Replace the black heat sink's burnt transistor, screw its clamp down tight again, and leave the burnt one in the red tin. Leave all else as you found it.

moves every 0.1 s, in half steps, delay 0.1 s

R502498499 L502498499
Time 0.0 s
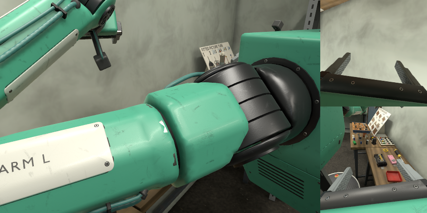C520 R569539437423535446436468570110e658600458 L457513401474537589404502471110e434539281

R502496499 L502494499
R502488499e500490500 L502486499e500490500
R502476499e500478497 L503476498e500474497
R503464498e500466497 L503466498e500464497
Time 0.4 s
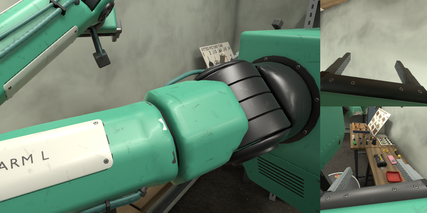C520 R569537437423535446436468570110e658599459 L457511401474537589404502471110e434538282

R503456498e498458501 L503456498e498464504
R502448499e498452507 L502448499e495464514
R500446500e497450510 L502446499e493464515
R502452499e498454504 L502450499e496462508
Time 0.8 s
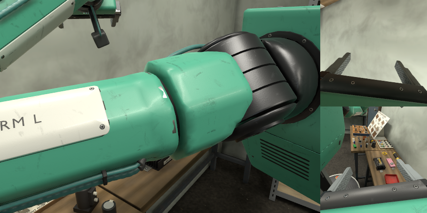C520 R569527437423535446436468570110e658590459 L457501401474537589404502471110e434530282

R503458498e500458500 L502454499e500460503
R503458498e500460500 L502456499e500462503
R502460499e499462498 L502460499e500462500
R502458499e499460498 L502458499e500462503
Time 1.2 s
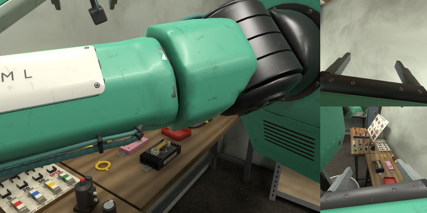C520 R569518437423535446436468570110e658580460 L457492401474537589404502471110e434521283

R502456499e500458500 L503456498e500460503
R502456499e500458500 L503454498e500460503
R502456499e499458498 L503456498e498458501
R502454499e500456500 L502454499e500458503
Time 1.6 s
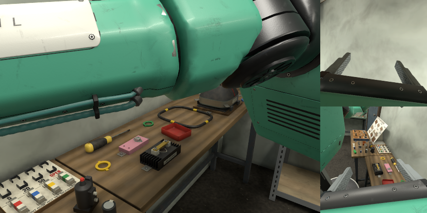C520 R569509437423535446436468570110e658571460 L457482401474537589404502471110e434512283

R504456499e500458497 L502456499e500456500
R504456499e500458500 L502454499e500458500
R502458499e500460500 L503456498e498460501
R502458499e498460501 L503458498e500462503
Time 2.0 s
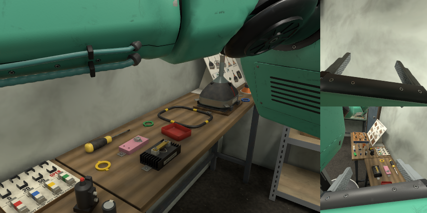C520 R569499437423535446436468570110e658562460 L457473401474537589404502471110e434502283

R502460499e499462498 L502460499e498462501
R502464499e501466494 L502464499e502460493
R503476498e503474488 L503474498e507460485
R503488498e503486490 L503488498e505478489
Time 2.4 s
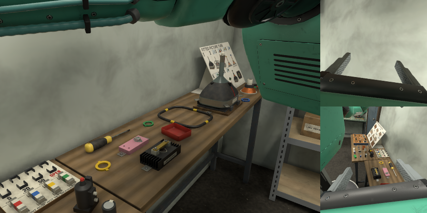C520 R569492437423535446436468570110e658553459 L457465401474537589404502471110e434494283

Le500496500
L502498499
hold
hold
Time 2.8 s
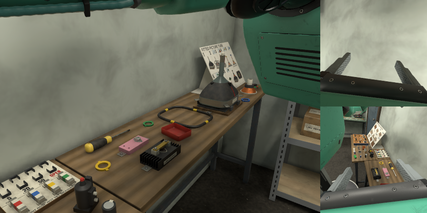C520 R569491437423535446436468570110e658552458 L457465401474537589404502471110e434490281

hold
L503500498499500498500
L501510502499500491500
R502498499 L499524506495498479500e499502498
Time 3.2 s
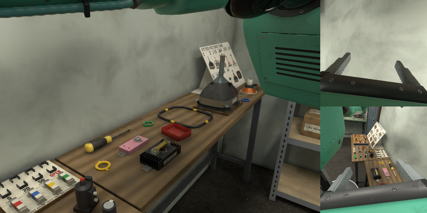C520 R569491437423535446436468570110e658552458 L457465401474538589404503471110e434491282

L499540508492496466500e501496502
L501554512487492452500e497496502
L504568512484490440500e498496504
L503576510479486431500e498496504
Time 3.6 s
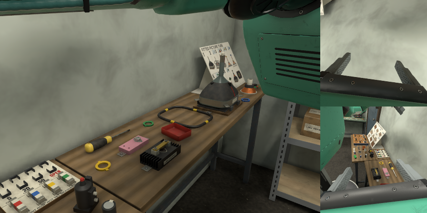C520 R569491437423535446436468570110e658552458 L457475404484551585410528466110e434490281

L505586506476480423500e498498501
L507590502472472417500e496498505
L506592498468466412500e498496504
L506590495465460412500e498496504
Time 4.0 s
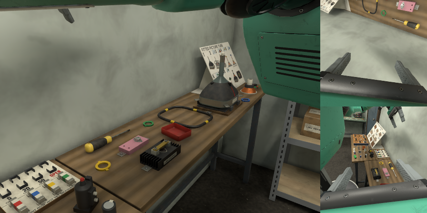C520 R569491437423535446436468570110e658552458 L458494406507569572447564444110e434489281

L507588490462456414500e497494500
L505582486460454415500e498498501
L501574484459452421500e498500501
L500568483459452426500e499498498
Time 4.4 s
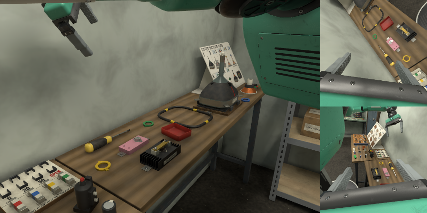C520 R569491437423535446436468570110e658552458 L458512404534574558513557419110e434487281

L498558484462454434500e498496501
L497550485465458442500
L497542485469464451500
L496534488475470462500
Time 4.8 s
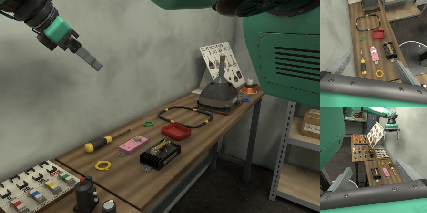C520 R569491437423535446436468570110e658552458 L457525401551569551558516420110e435487280

L496524491480478473500e497498500
L498512494488486484500e498494501
L500504497495494494500
hold
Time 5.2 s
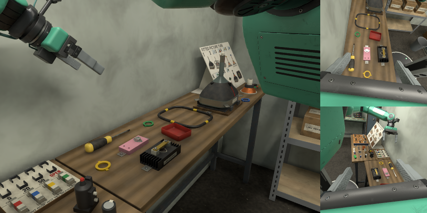C520 R569491437423535446436468570110e658552458 L456530400556565550570494429110e435486280

hold
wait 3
L506496498
hold
L503496498
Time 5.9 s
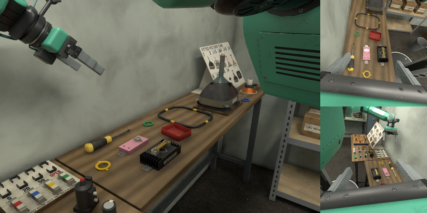C520 R569491437423535446436468570110e658552458 L456530400556566550570494429110e435486279

hold
hold
R494506499500500500460 L502498499500500500460
R486516501502500499460 L502498499500500500460
R470530502502498496460 L503498500500500500460
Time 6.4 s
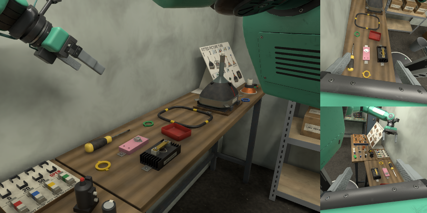C520 R569491437423535446436468570104e658552458 L456529399556566550570494429104e435486279

R454542504502498493470 L503498500500500500468
R439556505502500493500
R430564506501500492500
R428568506503498490500
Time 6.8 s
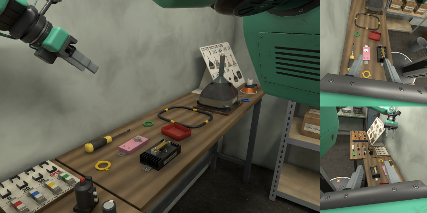C520 R559501438426539446434469569052e654554457 L456529400556566550570494429050e435486279

R426570507504498492500
R426570507504500492500e451520491
R429570507503500490500e451518491
R427570509505498489500e451512494
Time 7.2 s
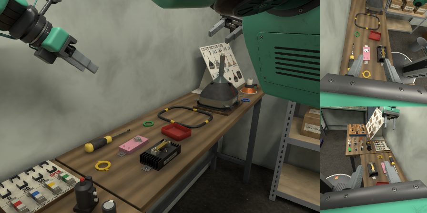C520 R542516439429545445431473567052e644559455 L456529400556566550570494429050e435486279

R426570507503498490500e451510494
R426570507503500490500e449510495
R427568509504500492500e449508495
R427568509504500492500e446504494
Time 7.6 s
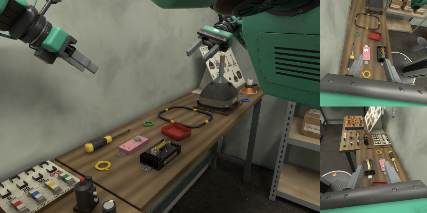C520 R526531441434551445428477565052e634561454 L456530399556566550570494429050e435486279

R426568507503500490500e444502494
R426570507505500489500e442500495
R426570507504498492500e442498495
R425568510504498492500e439496495
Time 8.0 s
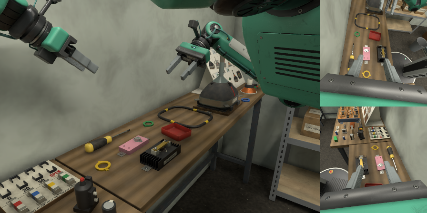C520 R509547443438557446426480564052e622562453 L456529399556566550570494429050e435486279

R425568510503500490500e435492493
R426568507503500490500e435490493
R426568507504500492500e432488492
R425568510504500492500e430484492
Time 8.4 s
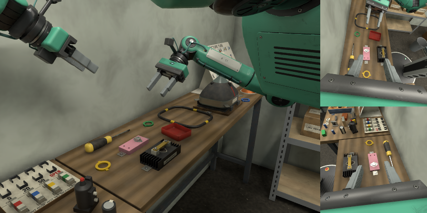C520 R493562444444563446423484562052e609560451 L456529400556566550570494429050e435486279

R427568509503500490500e426480490
R424568508503500490500e420474489
R426566507504500492500e418470486
R436558507504500492500
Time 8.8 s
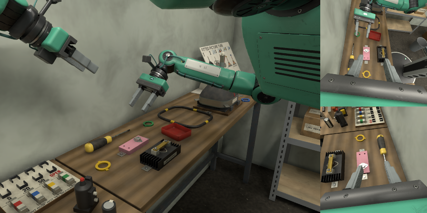C520 R476577446449568447421488561052e593556449 L456529399556566550570494429050e435486279

R448548506502500493500
R464532504502500496500
R477520502
hold
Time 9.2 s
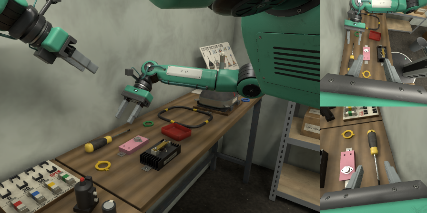C520 R464588447453571448420491560052e580550446 L456529399556565550570494429050e435486279

R500500500
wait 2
L502498499
hold
R504496499
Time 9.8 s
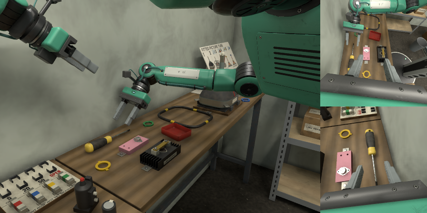C520 R463590447453571448420491560052e578549446 L456529399557565550570494429050e435486279

R504494499
hold
hold
hold
R499508496500500500474
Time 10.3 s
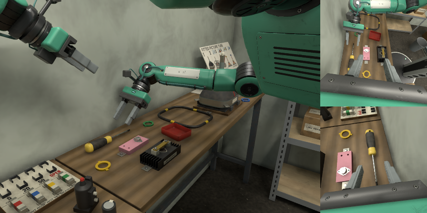C520 R463589447453571448420491560052e578549446 L456529399556565550570494429050e435486279

R495518489
R489530481
R486538478
R485536476
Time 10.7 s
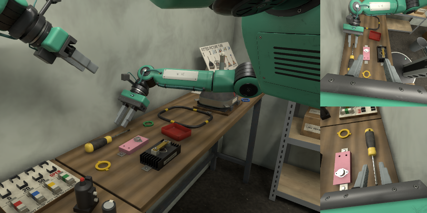C520 R461593445453571448420491560026e576549444 L456529399556565550570494429050e435486279

R485528479
R488520484
R493512488
R498506494
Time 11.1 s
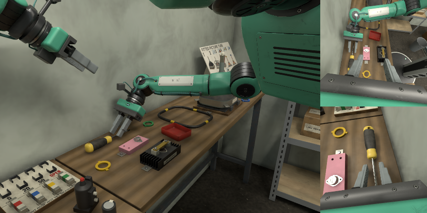C520 R458600441453571448420491560026e572549440 L456529399556565550570494429050e435486279

hold
hold
R502496499502500499474
hold
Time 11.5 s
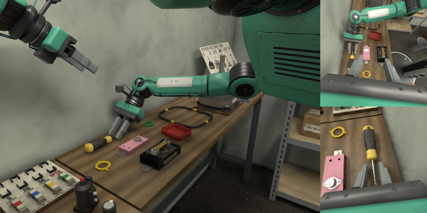C520 R457601440453572448420491560026e571549440 L456529399556565550570494429050e435486279

R503496498500500500500
R504498499
hold
hold
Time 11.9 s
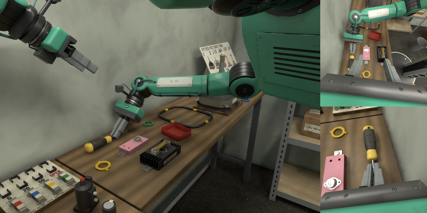C520 R457601440454572448420491560005e571549440 L456529399556565550570494429050e435486279

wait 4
R504488502
R506476501
R504460499
R503446498e502498506
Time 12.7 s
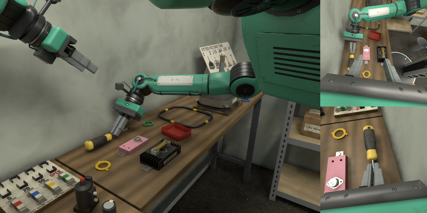C520 R458598440454572449420491560005e572549441 L456529399557565550570494429050e435486279

R506424495498500504500
R512412489493502508500
R525418480486506515500
R536434468481510521500
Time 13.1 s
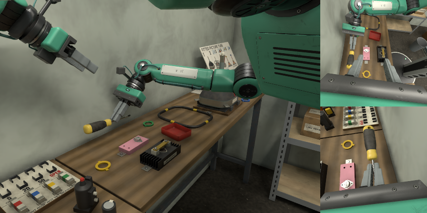C520 R459582439450569447422490561005e576550443 L456529399557565550570494429050e435486279

R540444463479512525500
R542448462477512526500e562560460
R542452462477512526500
R542454462477512526500
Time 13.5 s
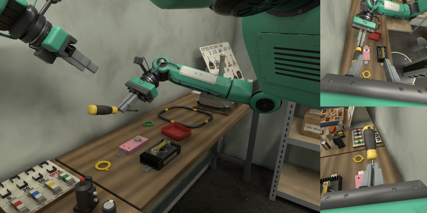C520 R467571431434550443430487570005e590562439 L456529399557565550570494429050e435486279

R541452465477512526500
R541452468477512526500
R536456468480510524500
R533464474484508519500
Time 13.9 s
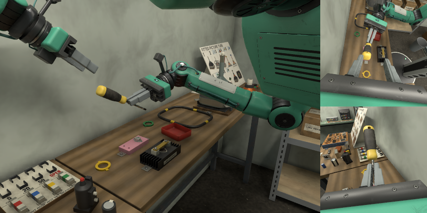C520 R475561423422526444439486578005e603572428 L456529399557565550570494429050e435486279

R523474481488506514500
R515484489493504510500
R506490495
hold
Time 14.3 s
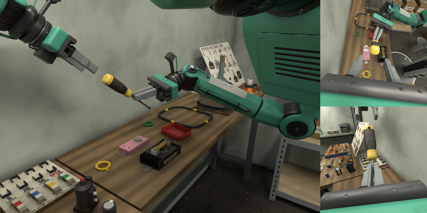C520 R479557420418515445444486581005e609576420 L456529399557565550570494429050e435486279

hold
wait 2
L510502503500500500496
L517508510
L529518519502500499500
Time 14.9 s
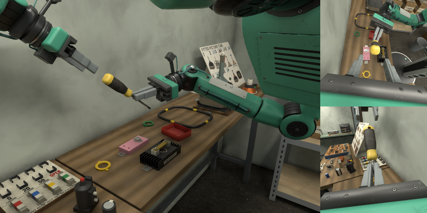C520 R479556420418515445443486581005e609576420 L457530400557565550570494429046e435487280

L537526527502500496500
R504498499 L542534531
L545538534
L545540534
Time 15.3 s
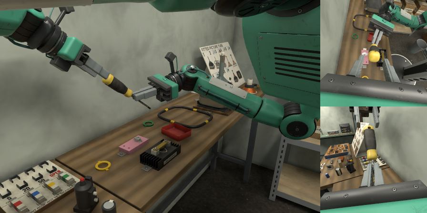C520 R479556420418515445443486581005e609576420 L463535405558564551570493429046e433490285

L541538532
L534532527
L530526520500502500500
L522518516
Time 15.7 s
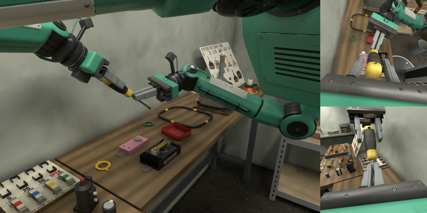C520 R479557420418515445443486581005e609576420 L471544412558564551570493429046e430495293

L515512511e495502516
hold
L504500499
hold
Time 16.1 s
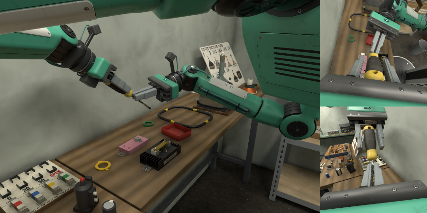C520 R479557420418515445443486581005e609576420 L475547415559564550569493428046e430496296

L503498500500500500460
L503498500500500500460
L503498500500500500462
hold
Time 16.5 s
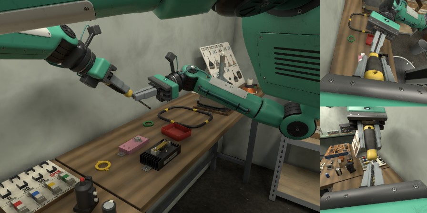C520 R479557420418515445443486581005e609576420 L475547415559564550569493428032e430496296

hold
hold
R502498499500500500525
hold
hold
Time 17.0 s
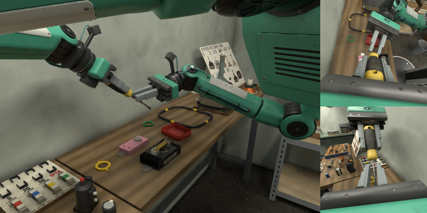C520 R479556420418515445443487581026e609576420 L474547415559564550569492428031e430496296

hold
R507496502
R514492505
R525484514e511500505
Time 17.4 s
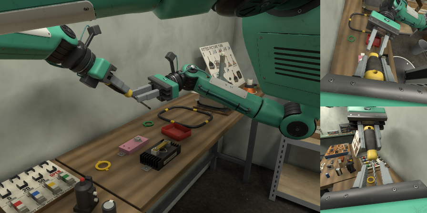C520 R480556420418515445443487581030e609576420 L474547415559564550569493428031e430496296

R539474523e520500510
R553476526500500497494e533500518 L506496498500500503500
R568490522503500490500e549500523 L510498500496498505500
R574514510507502482500e560502518 L518498501493498510500
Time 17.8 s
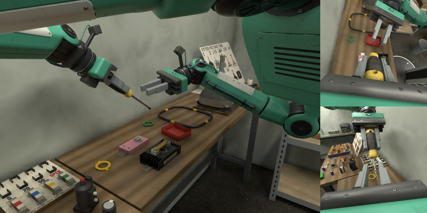C520 R489552425418517446443487582024e614577422 L475547415558565550570493429031e430496296

R574542496511504475500 L528496502486500518500
R571558485510504470500 L538496502479502523500
R571562483512504469500 L544496503477500526500
R570564481511506467500 L547496503476500528500
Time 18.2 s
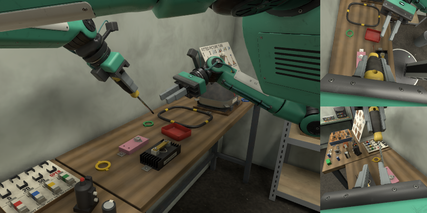C520 R504562424421536450444492583024e629577425 L481547415548577541570494429031e428495302

R571564483511506467500e555498494 L547494503476500528500
R567560483510504470500e547498493 L547494503476500528500
R558550485510502473500e539496496 L546492501475500530500
R545536490507502480500 L546492501475500530500
